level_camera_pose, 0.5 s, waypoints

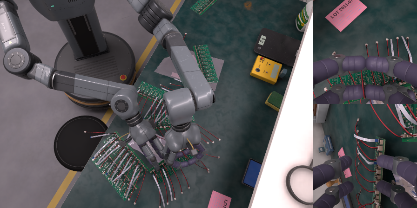R 16 923 153, 47 59 -66, -33 81 48, 36, tips 22 -28 176, 22 27 176, -22 27 176, -22 -28 176. L 110 855 141, 17 88 -45, -94 0 -35, 0, tips 22 9 155, 22 -8 155, -22 -9 155, -22 8 155. Camera 1006, 1 92 39, 100 -1 0
R504731288547559434467581548036t500500500i500500500m500500500r500500500 L528714285517588455406500465000t500500500i500500500m500500500r500500500

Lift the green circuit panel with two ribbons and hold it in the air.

R503737288551558436471581551036r500499501 Lt500499500i500501499m500500499r500498499
